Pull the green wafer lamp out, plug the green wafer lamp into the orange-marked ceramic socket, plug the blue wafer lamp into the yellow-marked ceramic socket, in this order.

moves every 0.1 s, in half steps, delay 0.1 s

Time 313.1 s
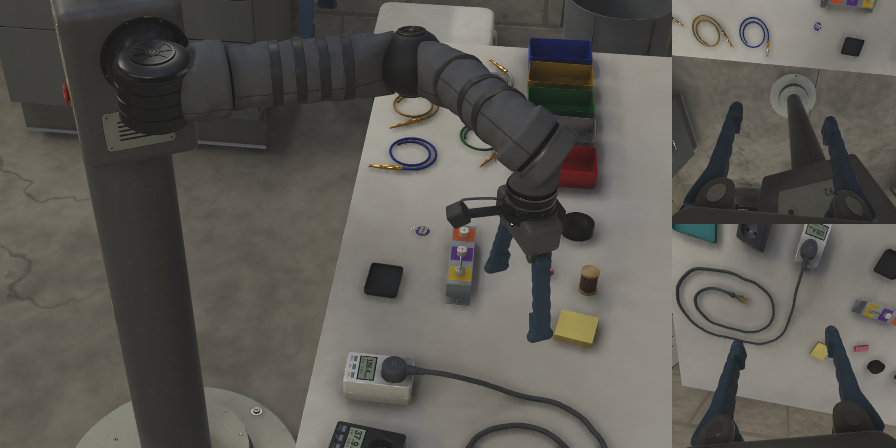C540 R555758516500600500470500595124e522709591 L486728651500600500477500403124e467668733

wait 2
R497502496498500500500
R495504493496498503500
R490506488493496505500
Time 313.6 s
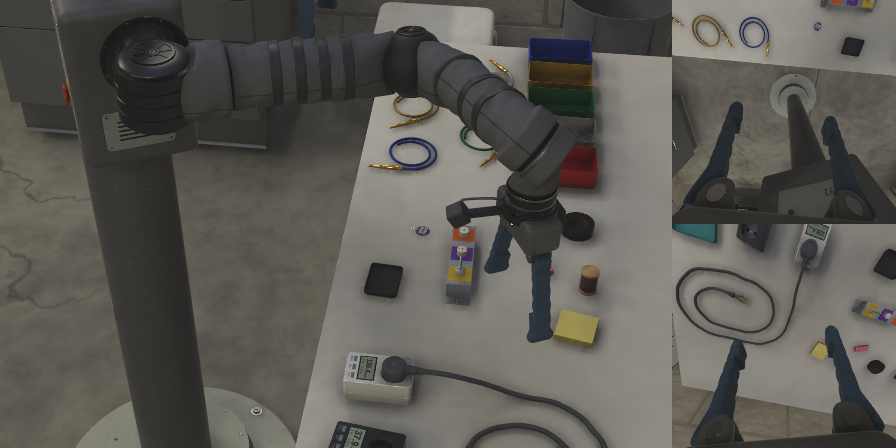C540 R555758516500600500470500595124e522709591 L486728651500600500477500403124e467668733

R486508480491494508500
R481512475487490509500
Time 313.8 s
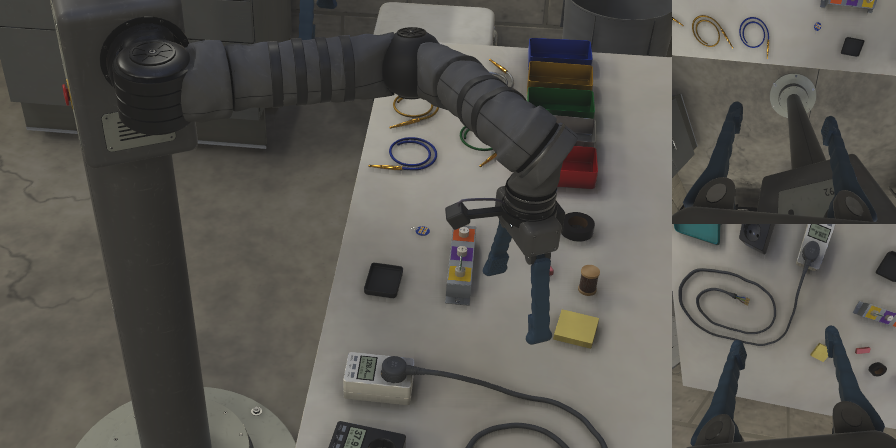C540 R554758515499600498469501595124e522709591 L486728651500600500477500403124e467668733

R476514470486488511500e498538498
R471514465482486514500e498548498
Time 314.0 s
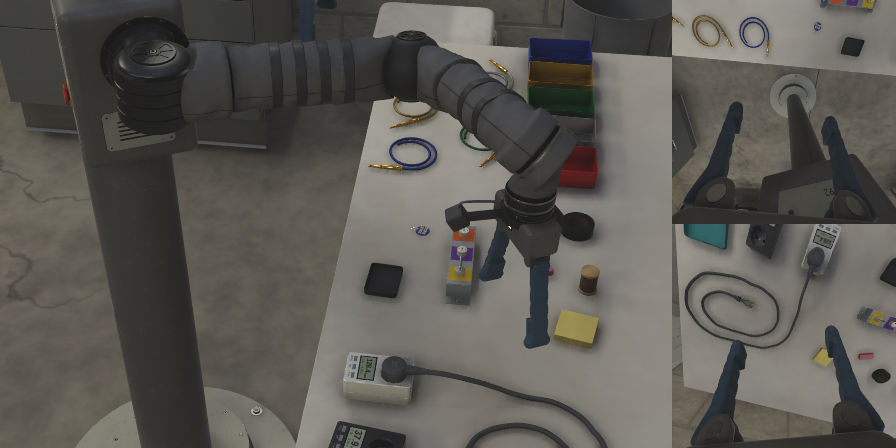C540 R553759514497600495467503594124e522711591 L486728651500600500477500403124e467668733

R468514459479486516500e495554497
R465514454477482521500e493556497
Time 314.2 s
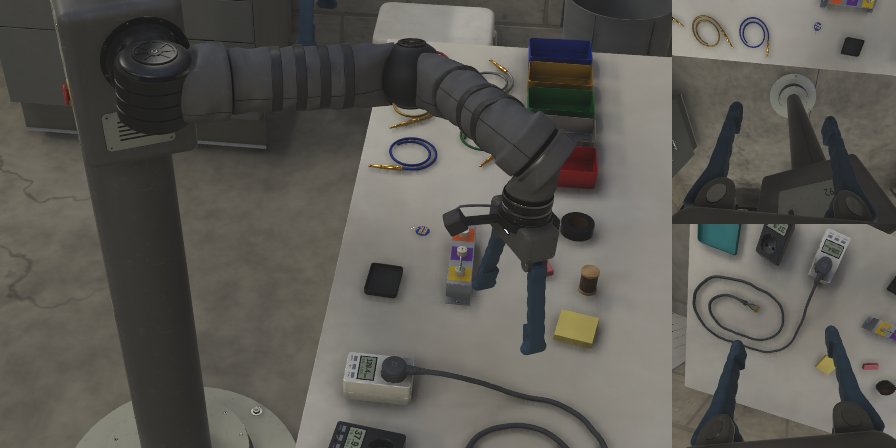C540 R551760511494599490463507593124e522715591 L486728651500600500477500403124e467668733

R462512450474480523500e491562498
R457510447472476526500e489568498
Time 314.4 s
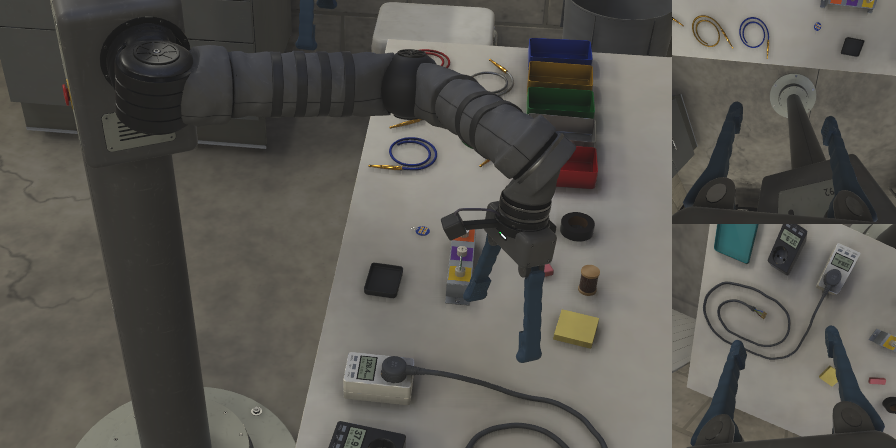C540 R548761507489598483458511590124e521719591 L486728651500600500477500403124e467668733

R455506445471474528500e485576497
R455502443469472532500e481580496
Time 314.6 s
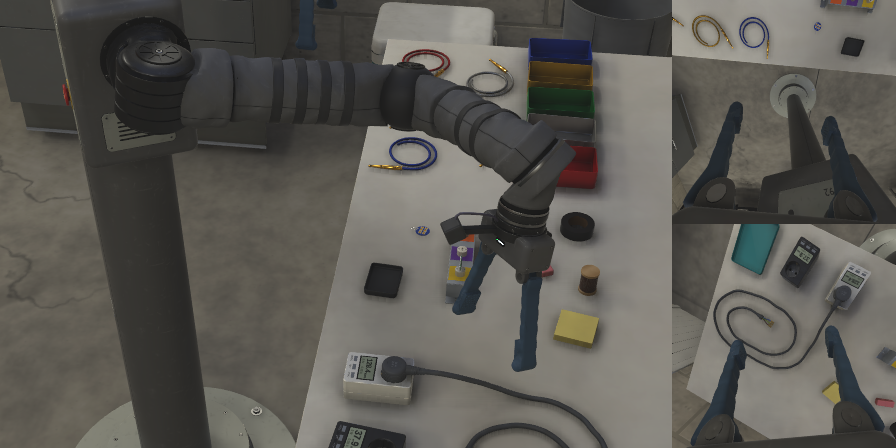C540 R545762503484595475452514586124e520724591 L486728651500600500477500403124e467668733

R454498442468470537500e477586494
R456494441467468541500e472590493
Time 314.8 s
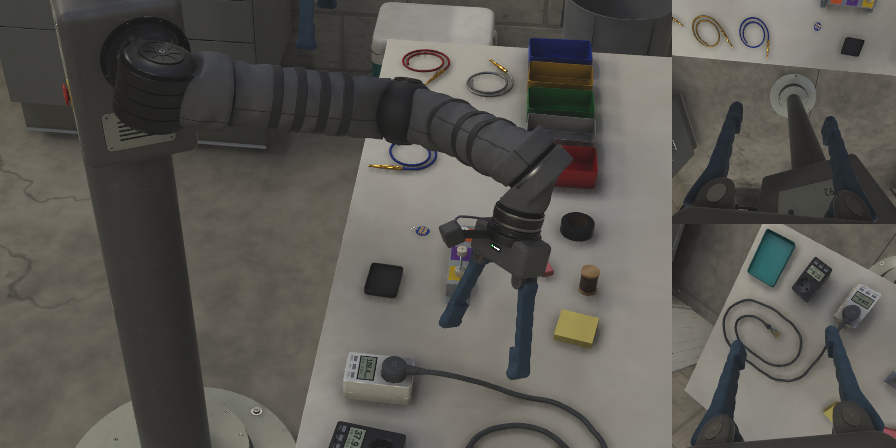C540 R541763498478591465444517581124e519731591 L486728651500600500477500403124e467668733

R459488443466466545500e466594492
R461482446465464549500e460598491
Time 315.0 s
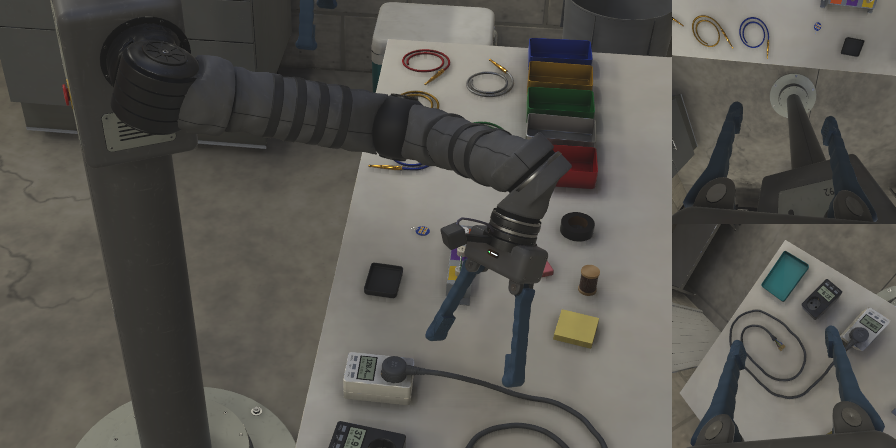C540 R537762493472585455435518574124e517738590 L486728651500600500477500403124e467668733

R466476451463462554500e451602489
R472470459465460560500e444604486
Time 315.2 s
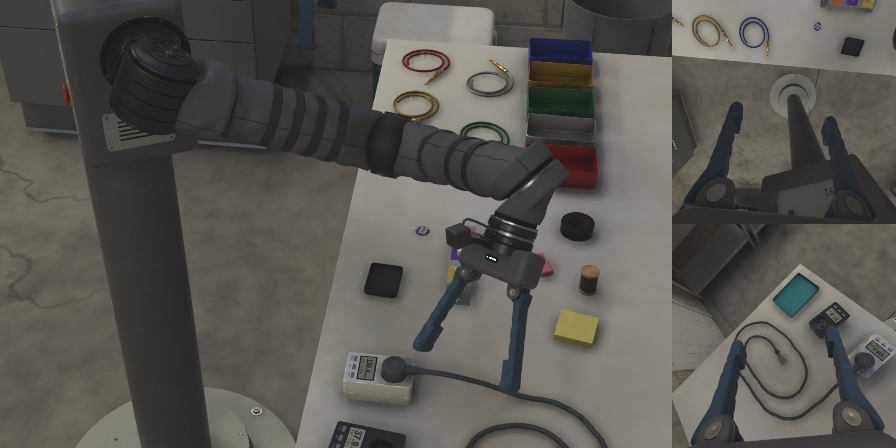C540 R534761488466575443425515565124e514746589 L486728651500600500477500403124e467668733

R481468465465458564500e436604484
R489464472464458568500e429604481
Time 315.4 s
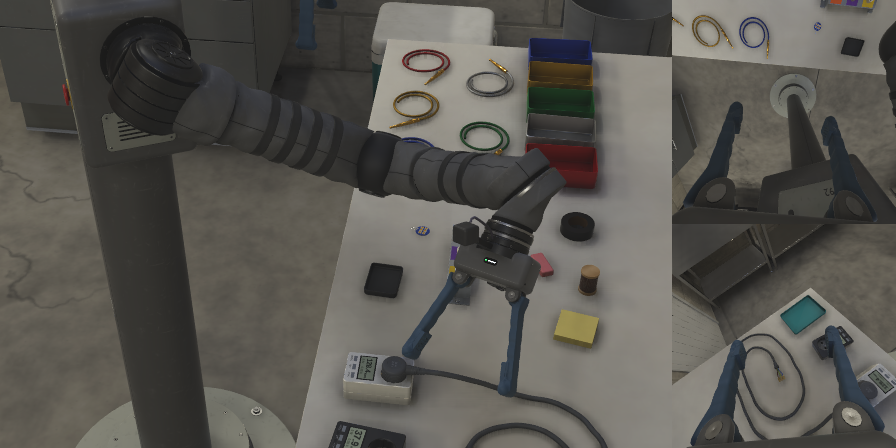C540 R531759484462563432417509554124e510754588 L486728651500600500477500403124e467668733

R496462480462460570500e421602478
R504456489457464571500e413600470
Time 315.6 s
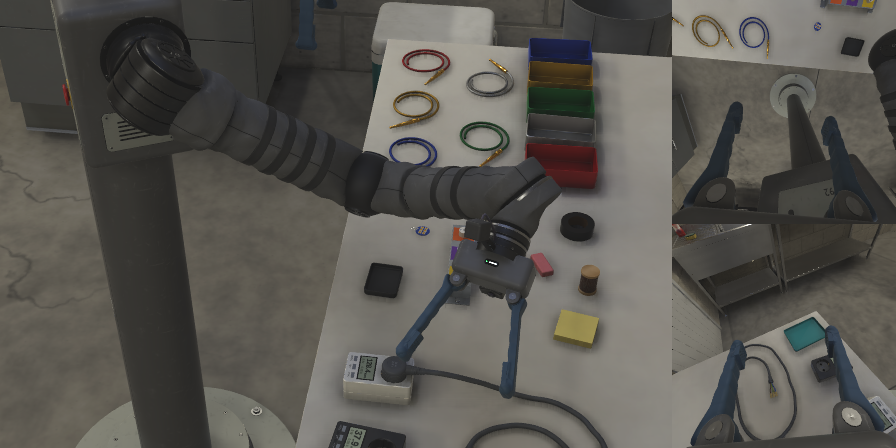C540 R530756482461548422410497543124e504763586 L486728651500600500477500403124e467668733

R511448496450468571500e405596459
R518426501435474563500e401590439
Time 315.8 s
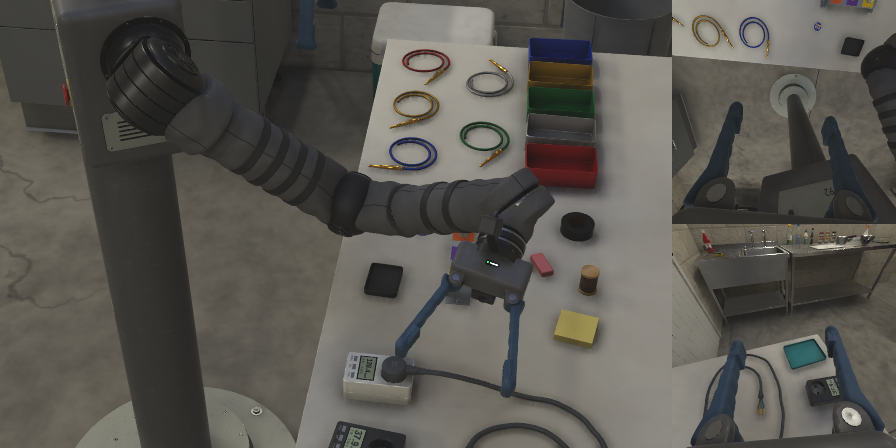C540 R530752480462530413408483534124e497771584 L486728651500600500477500403124e467668733

R526388507410480552500e398580412
R542340527380476535500e398564379
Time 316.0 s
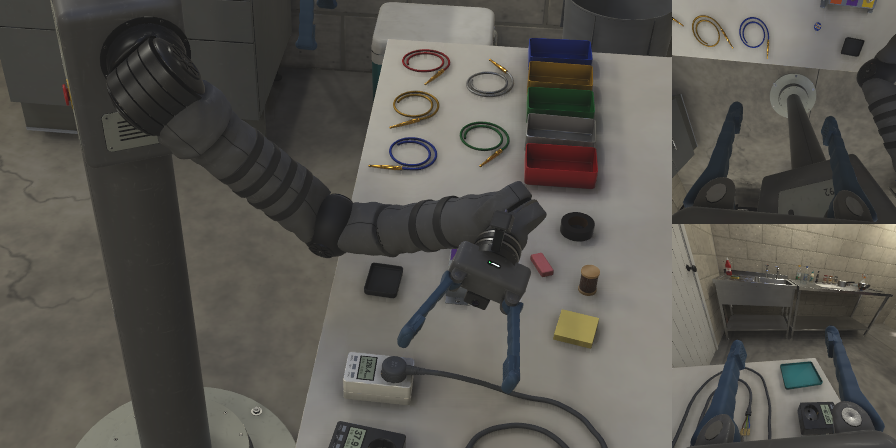C540 R531747480466508406409471530124e490779580 L486728651500600500477500403124e467668733

R566300567359462527500e396546351
R598290628347444533500e395526333
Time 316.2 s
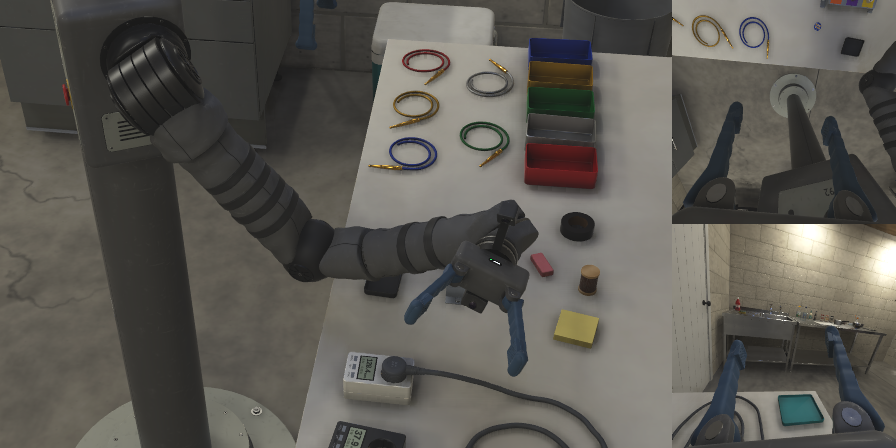C540 R534735481472476407411470534124e481785572 L486728651500600500477500403124e467668733

R626322694351436553500e390508330
R638388746361440573500e388492338
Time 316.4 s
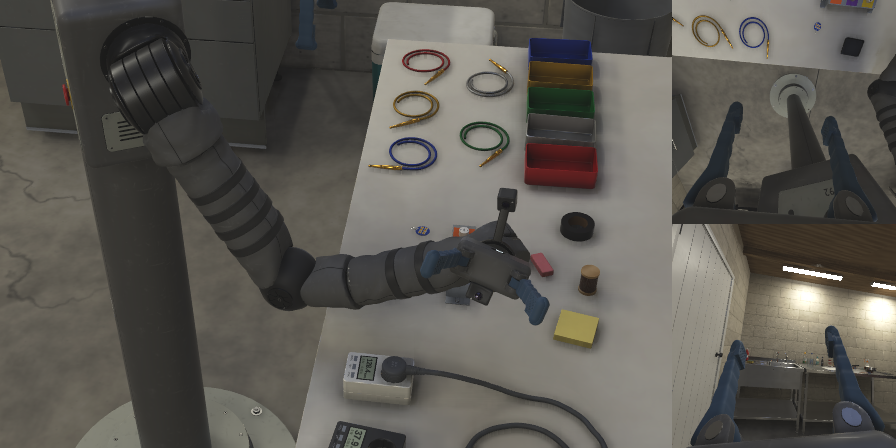C540 R540717489487438423408478533124e473788559 L486728651500600500477500403124e467668733

R630464777374456587500e391480354
R607530785380472588500e396472371
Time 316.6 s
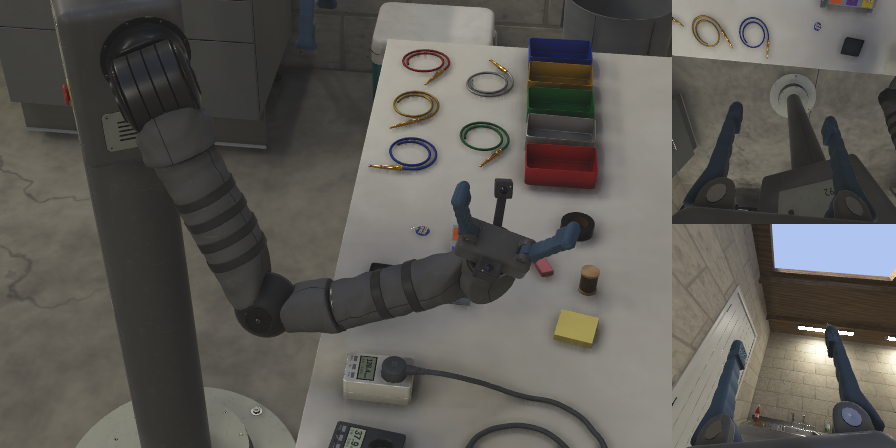C540 R552705508511412454407474527124e465788546 L486728651500600500477500403124e467668733

R577574778385488581500e409464387
R549598759387502568500e426460402
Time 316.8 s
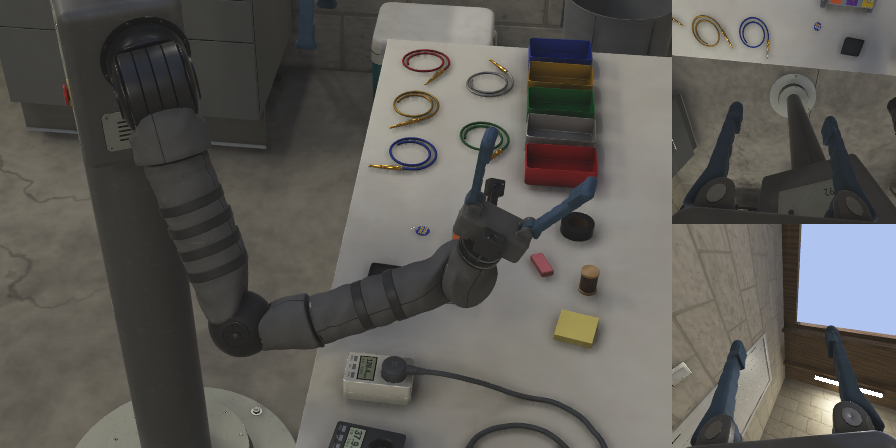C540 R561705532537408487413461530124e457787535 L486728651500600500477500403124e467668733

R524604734388514554500e445458417
R509600706389520539500e467458431
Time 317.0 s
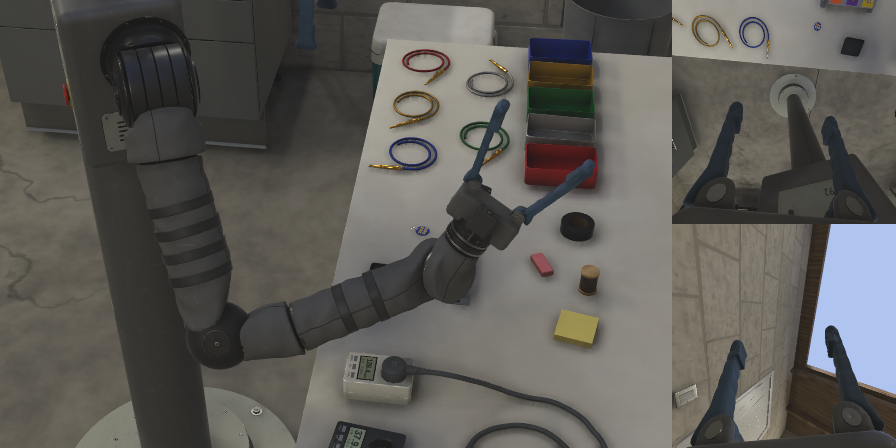C540 R566712554555418516421455543124e450784528 L486728651500600500477500403124e467668733

R505588676391524527500e488462445
R508576649397524517500e510464457
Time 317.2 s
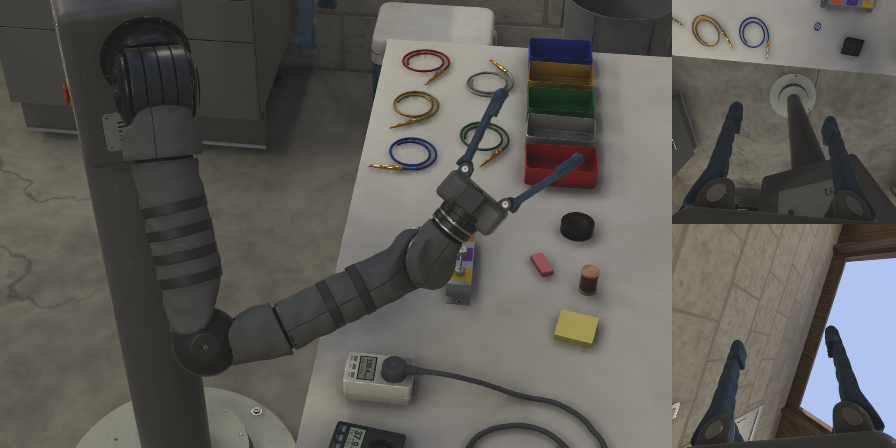C540 R567721572566434536430462560124e447782523 L486728651500600500477500403124e467668733

R518568625403522512500
R525568609407516512500
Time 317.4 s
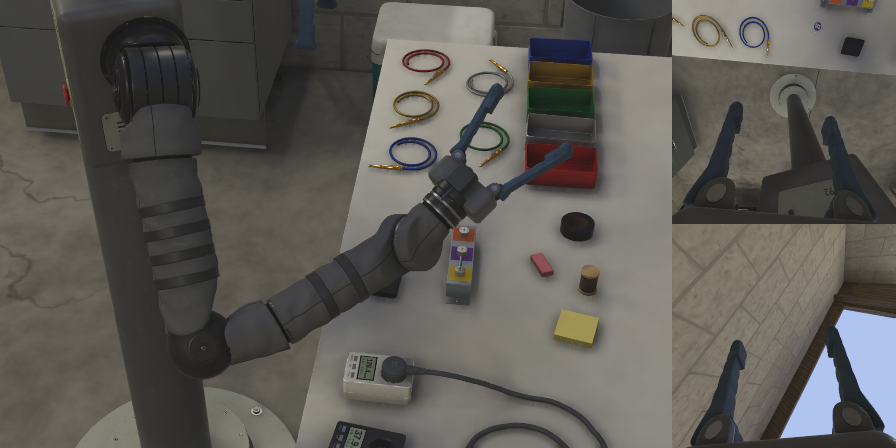C540 R568728586573451548437478574124e446779520 L486728651500600500477500403124e467668733

R531574600411510513500e566468485
R534582591413504514500e576468492
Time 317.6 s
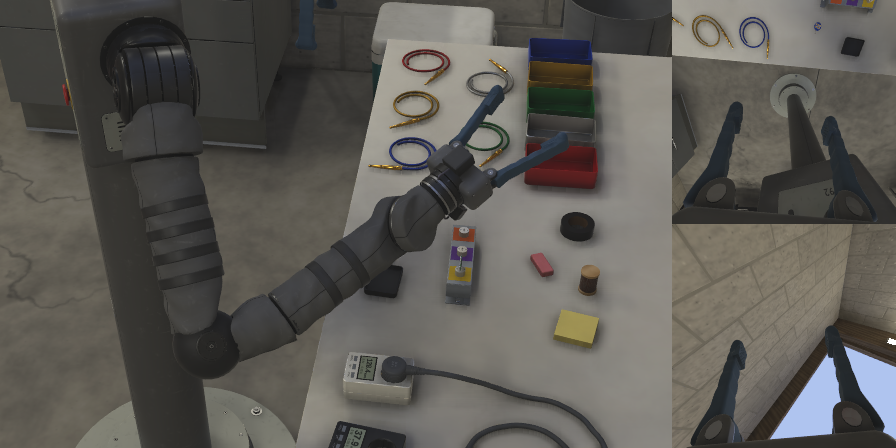C540 R569734596577467555441497581124e450777518 L486728651500600500477500403124e467668732

R527592589414494516500e584468500
R518598582414484518500e587460498
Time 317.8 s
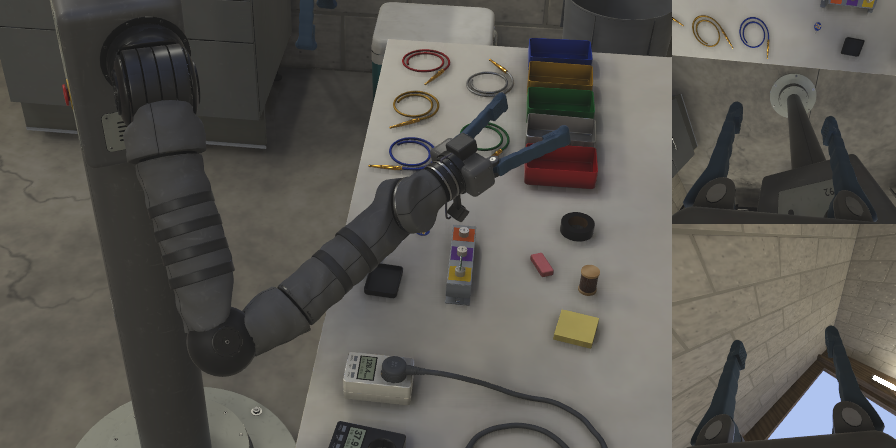C540 R572741603579484559443515581124e456775518 L486728651500600500477500403124e467668732

R506602572414476518500e587454498
R491602561414470518500e585450498
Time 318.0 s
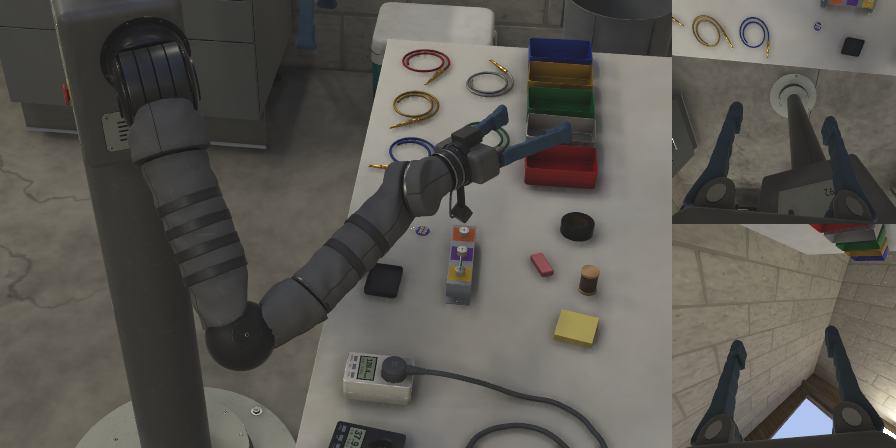C540 R574749611578502563440532574124e462773518 L486728651500600500477500403124e467668732

R476600545414464516500e581446497
R465594529415458514500e575444498
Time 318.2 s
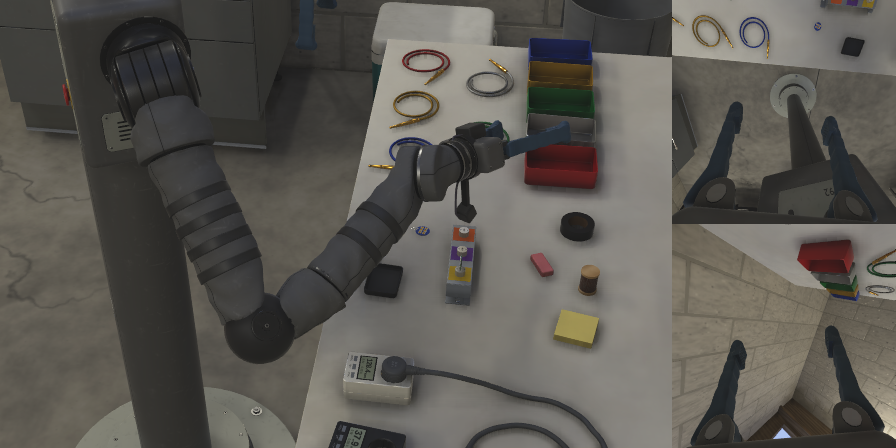C540 R574758616572521565433545559124e469769518 L486728651500600500477500403124e467668732

R456588513417454512500e569442497
R449580498418448509500e563444498
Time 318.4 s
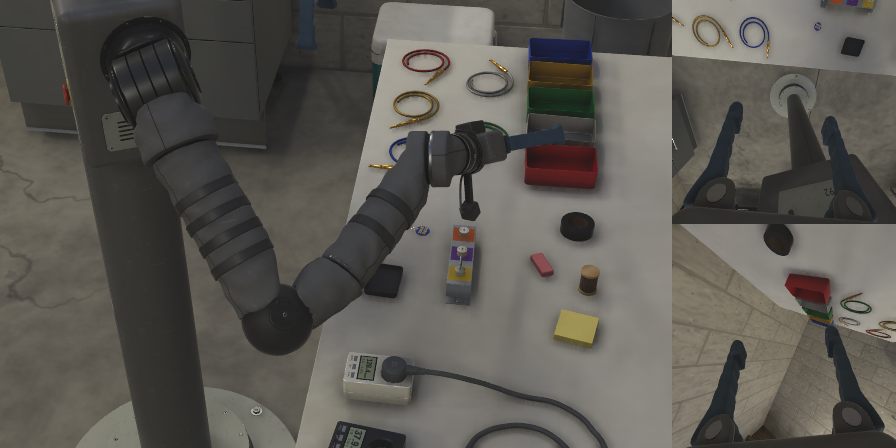C540 R571766619564540565426555539124e475765518 L486728651500600500477500403124e467668732

R446570482422446509500e557444497
R443558468426442508500e551444499
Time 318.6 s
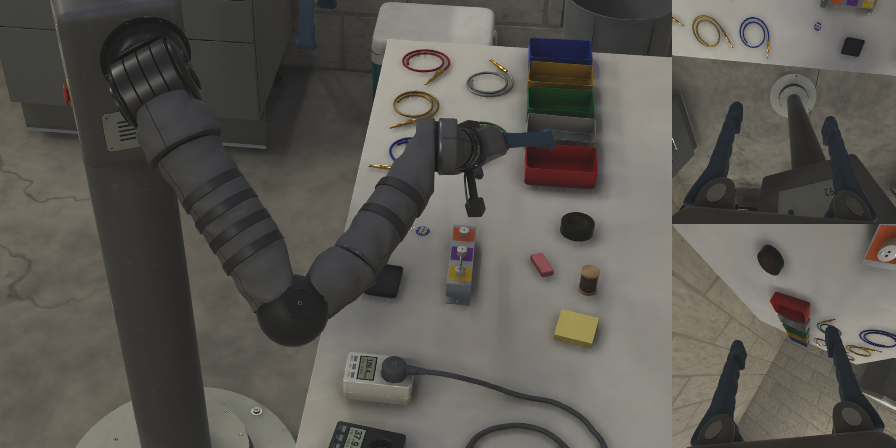C540 R567773620554557562421559515124e480761518 L486728651500600500477500403124e467668732

R445548458432442507500e546444497
R448538449436442508500e540446498
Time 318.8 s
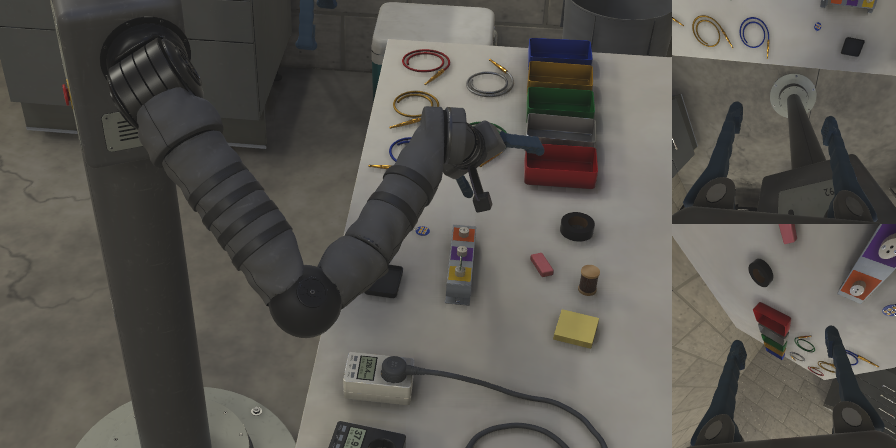C540 R563778618544570556420559489124e484756518 L486728651500600500477500403124e467668732

R450528442440442507500
R454520438447442508500
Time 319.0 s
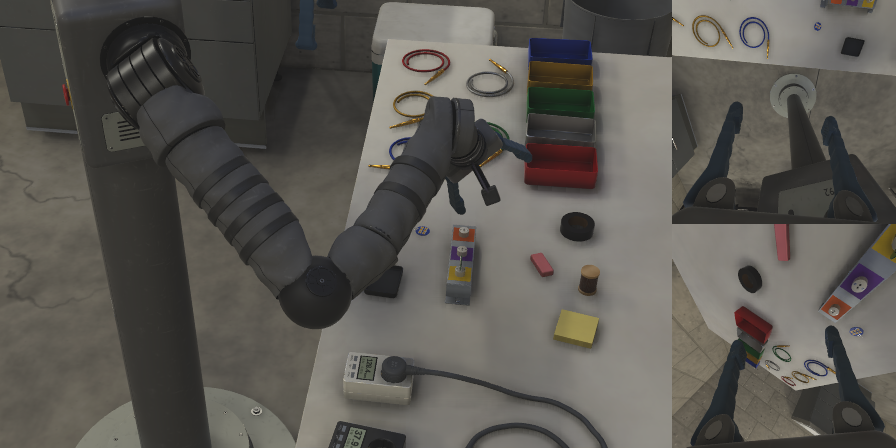C540 R557783613531583546424551459124e489750518 L486728651500600500477500403124e467668732

R459512433451444507500
R463504434455446509500
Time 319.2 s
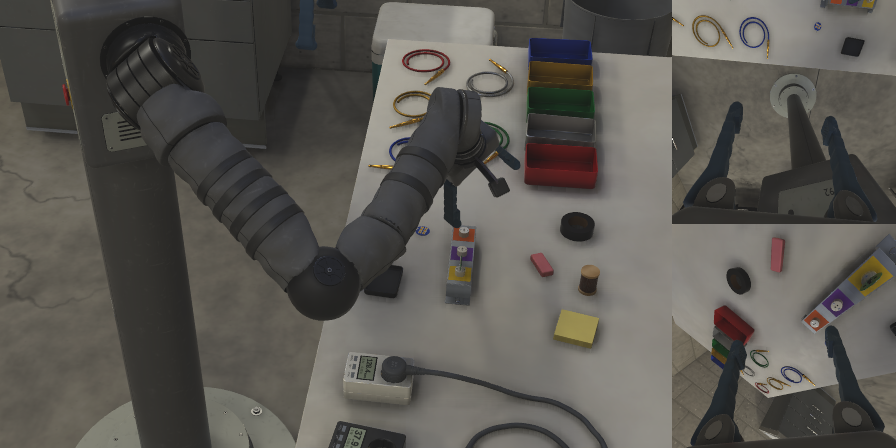C540 R554784609525588539430545444124e490747517 L486728651500600500477500403124e467668732

R467498435459448510500
R472494436463452509500
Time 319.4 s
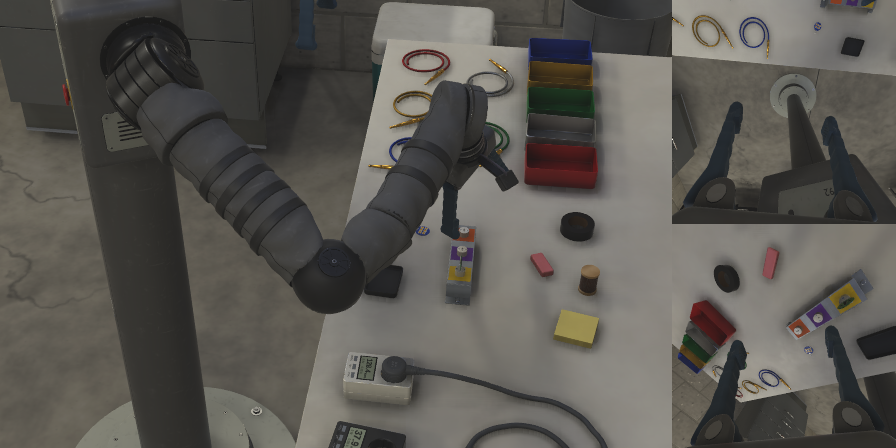C540 R551785603518594530439535429124e492744517 L486728651500600500477500403124e467668733

R476492439467456508500
R479492443471458510500
